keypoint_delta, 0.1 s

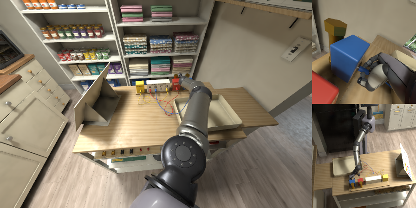R 279 588 683, -3 90 43, 100 -1 9, 1, tips 11 28 89, 16 47 91, 5 38 52, -9 36 47. Base. Head -58 49. Camera 1472, 0 75 66, 100 0 0

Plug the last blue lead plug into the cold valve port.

R496500505504499499495499498t507518491i505481486m500500500r500500500 B500500500
